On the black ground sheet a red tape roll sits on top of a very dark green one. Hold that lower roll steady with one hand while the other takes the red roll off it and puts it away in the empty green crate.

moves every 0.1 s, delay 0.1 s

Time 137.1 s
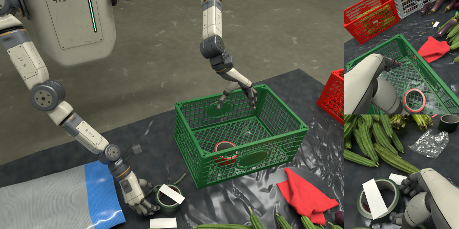C543 R487709369563576517513510401050t515514625i521579626m504579626r488580622l472582609e410623404 L554647420496594465402490483096t515517621i521393624m504389623r488389619l472391599e528572495

R505500500
hold
hold
hold
R498500500t500489500i500511500m500512500r500512500l501508500
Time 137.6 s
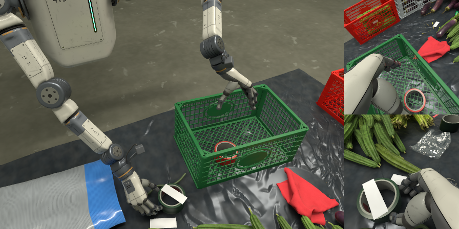C543 R488709369563576517513510401050t515514625i521579626m504579626r488580622l472582609e413622404 L554647420496594465402490483096t515517621i521393624m504389623r488389619l472391599e528572495

R496499500t500477500i500522500m500524500r500523500l500517496
R493495499t500475498i500524498m500525499r500525500l500517494
R490491497m500516499l499513494
R486485496r500506499
R483479496
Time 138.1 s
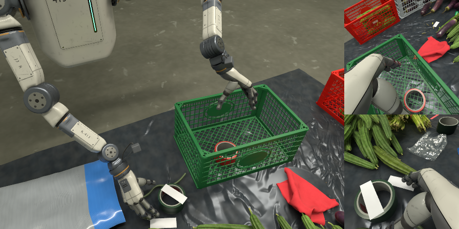C543 R484705367563576516513510401096t515488623i521605624m504606625r487607622l472603603e400625400 L554647420496594465402490483096t515517621i521393624m504389623r488389619l472391599e528572495

R480474497l500502499
R479469499
R478467502
R479467503e464488483
R480471505
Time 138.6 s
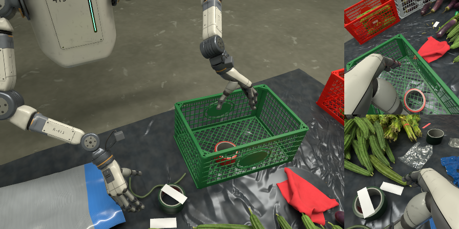C543 R472689367562577516513510401096t515488623i521606624m504606625r487607621l472605602e377622390 L554647420496594465402490483096t515517621i521393624m504389623r488389619l472391599e528572495

R484475504
R489483503
R493489502
R497495501
hold
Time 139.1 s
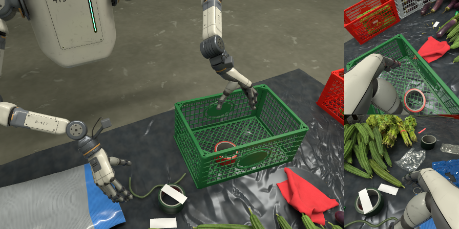C543 R466680369562576516513510401096t515488623i521606624m504606625r487607621l472605602e369619387 L554647420496594465402490483096t515517621i521393623m504389623r488389619l472391599e528572495

hold
hold
Li500497498
hold
hold
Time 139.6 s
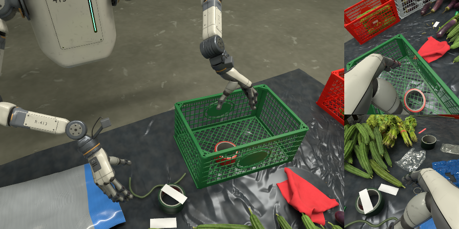C543 R467680369563576516513510401096t515488623i521606624m504606625r487607621l472605602e369618387 L554647420496594465402490483096t515517621i521393624m504389623r488389619l472391599e528572495

hold
hold
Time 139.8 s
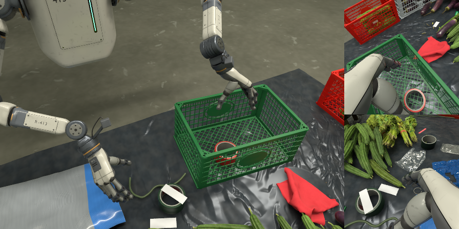C543 R467680369563576516513510401096t515488623i521606624m504606625r487607621l472605602e369618387 L554647420496594465402490483096t515517621i521393624m504389623r488389619l472391599e528572495

hold
hold
hold
hold
hold
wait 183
done
